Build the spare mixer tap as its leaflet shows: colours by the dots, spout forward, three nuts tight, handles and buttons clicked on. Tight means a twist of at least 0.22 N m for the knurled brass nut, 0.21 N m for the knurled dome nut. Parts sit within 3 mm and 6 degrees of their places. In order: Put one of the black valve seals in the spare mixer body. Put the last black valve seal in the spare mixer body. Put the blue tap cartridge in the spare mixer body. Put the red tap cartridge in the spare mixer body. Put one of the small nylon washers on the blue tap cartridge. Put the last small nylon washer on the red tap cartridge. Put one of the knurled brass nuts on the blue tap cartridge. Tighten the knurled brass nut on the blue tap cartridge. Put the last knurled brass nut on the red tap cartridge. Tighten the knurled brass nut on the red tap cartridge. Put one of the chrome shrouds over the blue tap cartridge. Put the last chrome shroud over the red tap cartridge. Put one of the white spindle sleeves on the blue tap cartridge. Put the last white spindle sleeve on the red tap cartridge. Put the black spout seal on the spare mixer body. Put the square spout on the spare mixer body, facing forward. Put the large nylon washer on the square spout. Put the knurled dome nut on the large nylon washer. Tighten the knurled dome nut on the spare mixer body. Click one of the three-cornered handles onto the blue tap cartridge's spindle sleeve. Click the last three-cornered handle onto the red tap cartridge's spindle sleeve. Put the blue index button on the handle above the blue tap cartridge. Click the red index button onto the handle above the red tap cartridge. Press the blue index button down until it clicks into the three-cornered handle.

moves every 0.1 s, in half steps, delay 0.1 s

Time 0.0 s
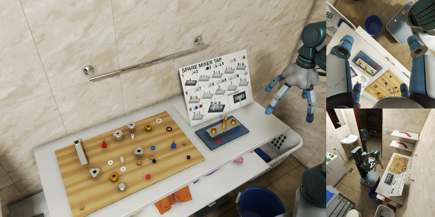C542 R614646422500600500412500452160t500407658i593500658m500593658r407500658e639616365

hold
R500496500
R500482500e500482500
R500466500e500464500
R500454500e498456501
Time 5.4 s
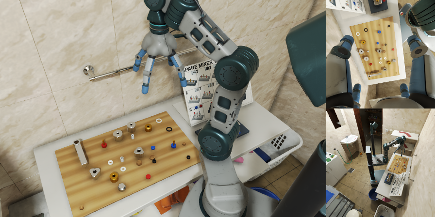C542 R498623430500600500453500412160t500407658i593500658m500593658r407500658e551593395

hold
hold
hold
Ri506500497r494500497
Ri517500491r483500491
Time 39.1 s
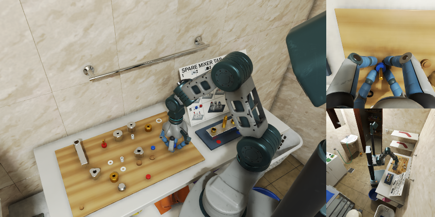C542 R516725438500600500404500527029t500476658i525500657m500524657r475500657e552605408

Rt500505500i496500500m500495500r504500500
Rt500505500i496500500m500495500r504500500
Ri496500500m500499500r504500500
Rt500500499i496500500r504500500
R498498501t500502499i499500500m500498499r501500500
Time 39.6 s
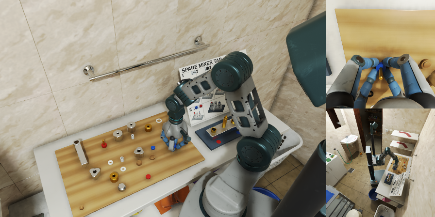C542 R516724438500600500404500527021t500481658i521500658m500521658r480500657e552605408

R498492501t500507497i493500497m500490496r506500497
R500482500t500511495i487500493m500484492r513500493
R502474499t500514493i482500490m500479489r518500490
R500468500t500513494m500480490r517500491
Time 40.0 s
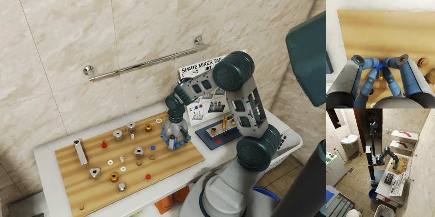C542 R516722438500600500404500527018t500482657i519500657m500519658r481500657e553604407

R500466500
R498466501
R500466500m500481490
R500474500
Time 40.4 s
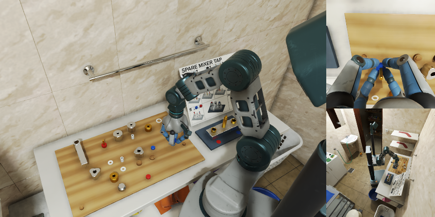C542 R516715438500600500404500527018t500482657i519500657m500519657r482500657e557601405

hold
R500498500
hold
hold
R518494507
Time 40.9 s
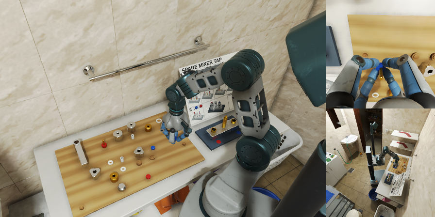C542 R516712438500600500404500527018t500482657i519500657m500519657r482500657e558600403

R537486517
R559478526
R574474533
R585468539
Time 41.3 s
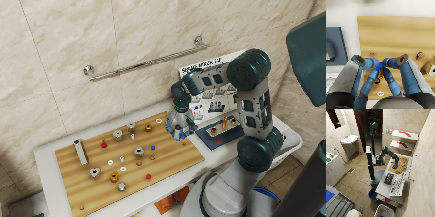C542 R523710441500600500404500527018t500482657i519500657m500519657r482500657e563599402

R592466542
R596466544
R596466544
R595466542
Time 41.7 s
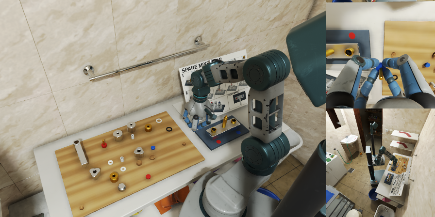C542 R542703450499600500404499527018t500483657i519500657m500519657r482500657e574597399

R595466542e539506492
R598468543
R598470543
R597482545
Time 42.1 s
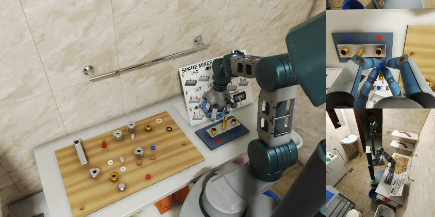C542 R563696459500600500404500526018t500483657i519500657m500519657r482500657e582598397

R596498544
R587520538
R571542533
R546556523
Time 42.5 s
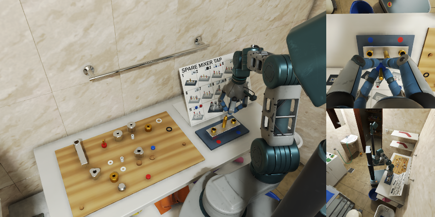C542 R583695467499600500404500527018t500483657i519500657m500519657r482500657e588600402

R527560513
R511552505
R504538502
R500520500
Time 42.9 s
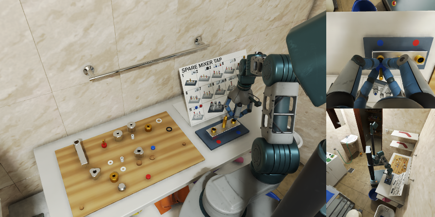C542 R590707471500600500404500527018t500483657i519500657m500519657r482500657e590604409

hold
hold
hold
R500504500
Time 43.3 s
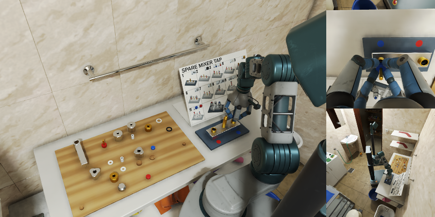C542 R590709471500600500404500527018t500483657i519500657m500519657r482500657e590604410

R500506500
R500508500
R500508500
R500510500
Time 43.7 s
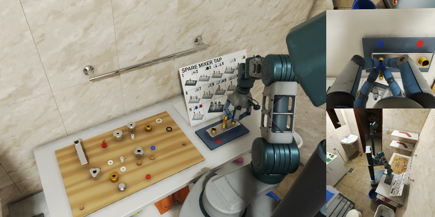C542 R590710471500600500404500527018t500483657i519500657m500519657r482500657e590605411

R500512500
R500512500
R500512500
Rt500511495i483501491r517501491
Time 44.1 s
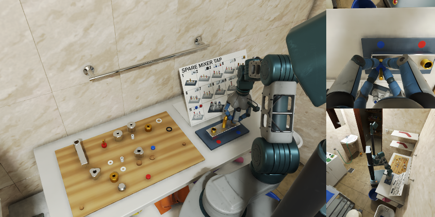C542 R590713471500600500404500527018t500483657i519500657m500519657r482500657e590606412

hold
R500502500
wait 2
Rt500506498i491501496m500490496r509501496
Rt500501500i499500500m500499500r499500500
Rt500498500i502500500m500502500r498500500
Rt500496500i504500500m500504500r496500500
Rt500490499i509500500m500508499r491500500
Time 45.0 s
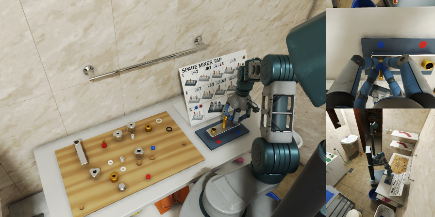C542 R590714471500600500404500527022t500481658i521500657m500521658r479500657e590606413

Rt500490499i509500500m500508499
Rt500494500i505500500m500505500r495500500
hold
R500496500
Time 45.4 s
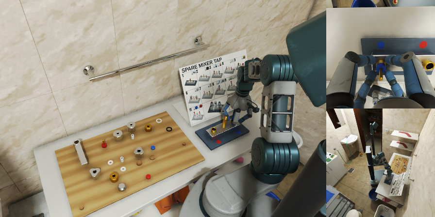C542 R590714471500600500404500527039t500471657i529500657m500529657r472500657e590606413

R500488500t500501500
R500476500
R500464500
R500452500
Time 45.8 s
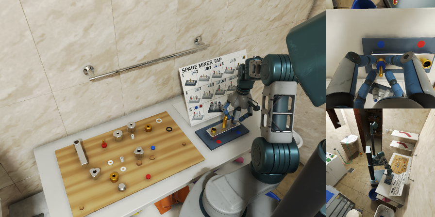C542 R590710471500600500404500527038t500472657i529500657m500529658r472500657e590605412

R500442500
R492438499
R480438497
R457448492
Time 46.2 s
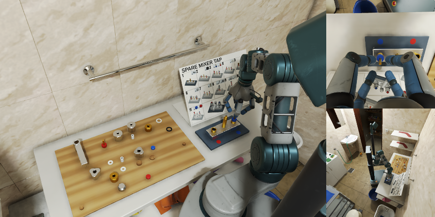C542 R589698471500600501404500527038t500472657i529500657m500529658r472500657e589601406

R429466485
R407484478
R397500478
R395508478
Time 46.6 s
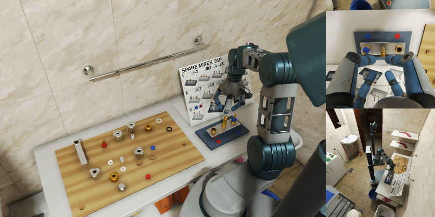C542 R573692467500600501404500527038t500472657i529500657m500529658r472500657e584598402

R395512478e468502504
R395510478e468504506
R396510477
R394512476
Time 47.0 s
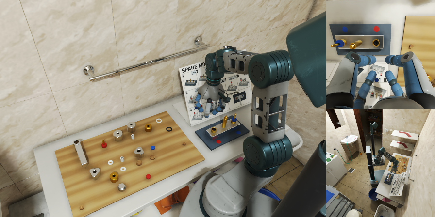C542 R551694463501600500404500527038t500472657i529500657m500529658r472500657e577598402

R394512476
R395510478
R395510478
R395512478
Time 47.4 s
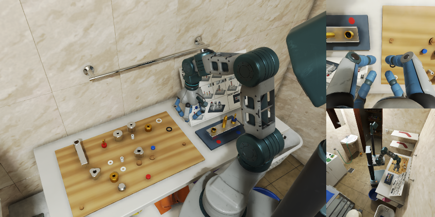C542 R529696458500600500404500527038t500472657i529500657m500529658r472500657e567598405

R395512478
R395510478
R396510477
R395510478e439522515
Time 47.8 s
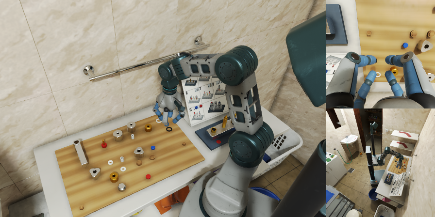C542 R506699453500600500404500527038t500472657i529500657m500529658r472500657e555600409

R395512478
R396512477
R395512478
R395510478
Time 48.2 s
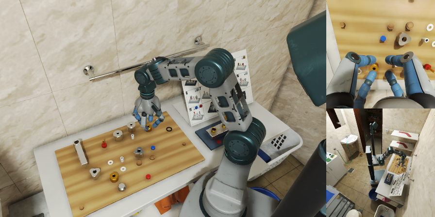C542 R484701448501600500404501527038t500472657i529500657m500529658r472500657e540605413

R396510477
R396512477
R395512478
R396510479
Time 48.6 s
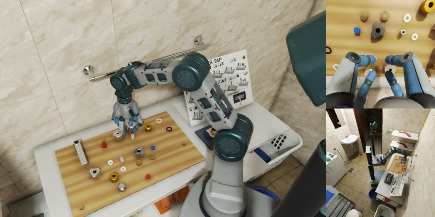C542 R461704443501600500404501527038t500472657i529500657m500529658r472500657e523610414

R402510477
R413514479
R429520485
R449524490
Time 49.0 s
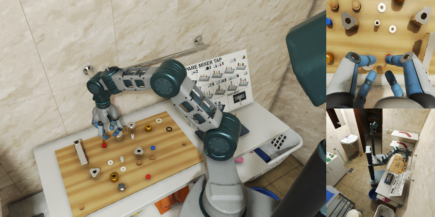C542 R441706439501600500404501527038t500472657i529500657m500529658r472500657e506616415

R471526494e477524499
R488522497e493520500
Re500508500
hold
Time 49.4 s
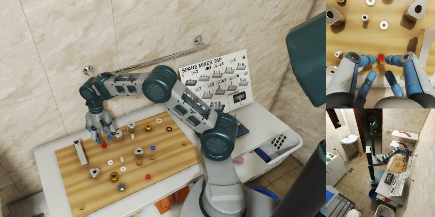C542 R436711438500600500404500527038t500472657i529500657m500529658r472500657e499622415

R500500500
hold
R500506500
R500514497
R500522497
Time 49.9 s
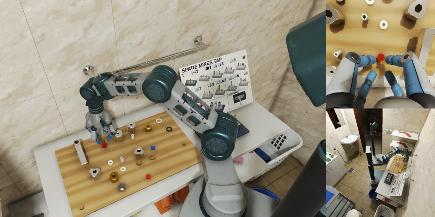C542 R436712438500600500404500527038t500472657i529500657m500529658r472500657e499622415

R500524497
R500526497
R500528497
R500530500
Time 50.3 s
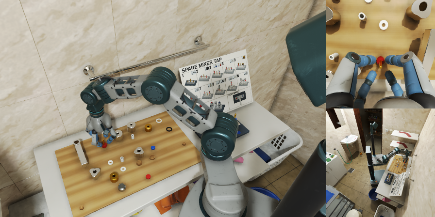C542 R436717437500600500404500527038t500472657i529500657m500529658r472500657e498624415

R500530500
R500526500
R500520500
R500510500
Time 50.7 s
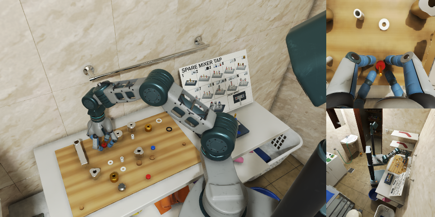C542 R436723437500600500404500527038t500472657i529500657m500529658r472500657e497626415

R500504500
hold
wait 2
Rt500505500i496500500m500494499r504500500
hold
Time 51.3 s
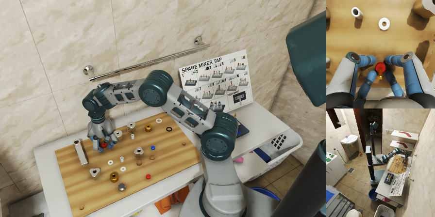C542 R436724437500600500404500527038t500472657i529500657m500529658r472500657e496627415

Rt500505500i496500500m500495500
Rt500505500i496500500m500496500r504500500
Rt500505500i496500500m500496500r504500500
Rt500505500i496500500m500496500r504500500
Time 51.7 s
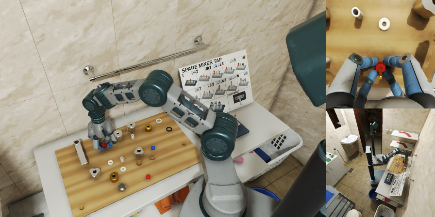C542 R436724437500600500404500527026t500478657i524500657m500523657r476500657e496627415

Rt500505500i496500500m500496500r504500500
Rt500499500i496500500m500501500r504500500
R500498500t500499499i500500501r504500500
R500492500t500505498i496500498m500494497r503500498
R500482500t500510496i489500494m500486494r510500494
